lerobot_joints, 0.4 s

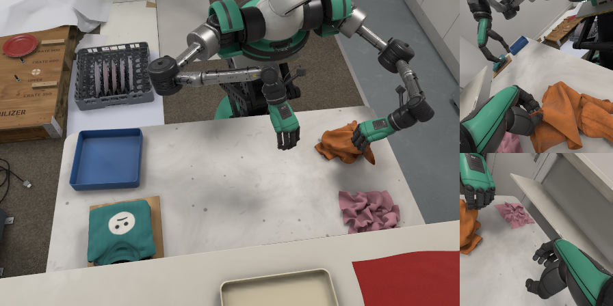R joints 110 59 -76 124 71 -81 54, 525 -145 185, 0 0 -100, 98 18 0, 40, tips 15 20 124, 21 74 125, 4 74 125, -13 75 121, -28 77 109. L joints 88 36 -56 75 105 -95 -69, 577 131 107, -1 -1 -100, 29 96 -2, 0, tips 17 -45 121, 21 -60 125, 4 -55 124, -12 -52 122, -28 -54 109. Torso joints 122. Base. Camera 1065 -527 1093, -50 18 -85, 32 95 2
{"right_j1.pos": 110.2, "right_j2.pos": 59.1, "right_j3.pos": -75.6, "right_j4.pos": 123.5, "right_j5.pos": 70.7, "right_j6.pos": -81.3, "right_j7.pos": 54.1, "right_grip.pos": 41, "right_thumb_x.pos": 15.1, "right_thumb_y.pos": 19.6, "right_thumb_z.pos": 124.2, "right_index_x.pos": 21.2, "right_index_y.pos": 74.4, "right_index_z.pos": 125.4, "right_middle_x.pos": 3.9, "right_middle_y.pos": 74.4, "right_middle_z.pos": 125.3, "right_ring_x.pos": -12.8, "right_ring_y.pos": 75.1, "right_ring_z.pos": 121.4, "right_little_x.pos": -27.6, "right_little_y.pos": 76.6, "right_little_z.pos": 109.3, "left_j1.pos": 88.2, "left_j2.pos": 35.5, "left_j3.pos": -56.2, "left_j4.pos": 74.5, "left_j5.pos": 105.1, "left_j6.pos": -94.8, "left_j7.pos": -68.6, "left_grip.pos": 0, "left_thumb_x.pos": 16.7, "left_thumb_y.pos": -45.2, "left_thumb_z.pos": 121.2, "left_index_x.pos": 20.7, "left_index_y.pos": -59.7, "left_index_z.pos": 125.5, "left_middle_x.pos": 3.9, "left_middle_y.pos": -55.4, "left_middle_z.pos": 123.9, "left_ring_x.pos": -12.4, "left_ring_y.pos": -51.9, "left_ring_z.pos": 121.6, "left_little_x.pos": -27.7, "left_little_y.pos": -53.6, "left_little_z.pos": 109.3, "t1.pos": 122.5, "forward.pos": 0.0, "left.pos": 0.0, "turn_left.pos": 0.0}

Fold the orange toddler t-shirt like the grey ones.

{"right_j1.pos": 110.1, "right_j2.pos": 59.1, "right_j3.pos": -75.7, "right_j4.pos": 123.5, "right_j5.pos": 70.6, "right_j6.pos": -81.2, "right_j7.pos": 54.1, "right_grip.pos": 41, "right_thumb_x.pos": 15.3, "right_thumb_y.pos": 19.4, "right_thumb_z.pos": 124.3, "right_index_x.pos": 21.2, "right_index_y.pos": 74.5, "right_index_z.pos": 125.4, "right_middle_x.pos": 4.0, "right_middle_y.pos": 74.4, "right_middle_z.pos": 125.3, "right_ring_x.pos": -12.8, "right_ring_y.pos": 75.1, "right_ring_z.pos": 121.4, "right_little_x.pos": -27.6, "right_little_y.pos": 76.8, "right_little_z.pos": 109.3, "left_j1.pos": 90.1, "left_j2.pos": 35.3, "left_j3.pos": -57.7, "left_j4.pos": 75.7, "left_j5.pos": 105.6, "left_j6.pos": -94.6, "left_j7.pos": -66.7, "left_grip.pos": 0, "left_thumb_x.pos": 18.7, "left_thumb_y.pos": -67.0, "left_thumb_z.pos": 110.1, "left_index_x.pos": 19.9, "left_index_y.pos": -41.1, "left_index_z.pos": 118.1, "left_middle_x.pos": 4.4, "left_middle_y.pos": -49.2, "left_middle_z.pos": 121.0, "left_ring_x.pos": -12.4, "left_ring_y.pos": -52.7, "left_ring_z.pos": 121.5, "left_little_x.pos": -27.7, "left_little_y.pos": -53.6, "left_little_z.pos": 109.3, "t1.pos": 123.0, "forward.pos": 0.2, "left.pos": 0.0, "turn_left.pos": 0.0}
